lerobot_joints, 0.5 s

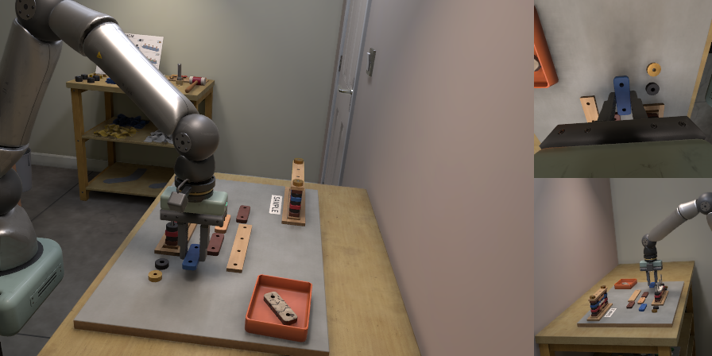R joints 73 18 -35 109 13 57 -113, -60 -443 56, 0 0 -100, 2 100 0, 25. Torso joints 404. Base. Camera -752 -579 501, 93 2 -38, 5 -99 8
{"j1.pos": 73.0, "j2.pos": 17.9, "j3.pos": -35.4, "j4.pos": 109.3, "j5.pos": 12.6, "j6.pos": 56.6, "j7.pos": -112.8, "grip.pos": 23, "t1.pos": 404.2, "forward.pos": 0.0, "left.pos": 0.0, "turn_left.pos": 0.0}

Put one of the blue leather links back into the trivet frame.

{"j1.pos": 66.3, "j2.pos": 7.9, "j3.pos": -35.6, "j4.pos": 106.7, "j5.pos": 5.2, "j6.pos": 67.0, "j7.pos": -102.6, "grip.pos": 21, "t1.pos": 404.2, "forward.pos": 0.1, "left.pos": 0.0, "turn_left.pos": 0.0}
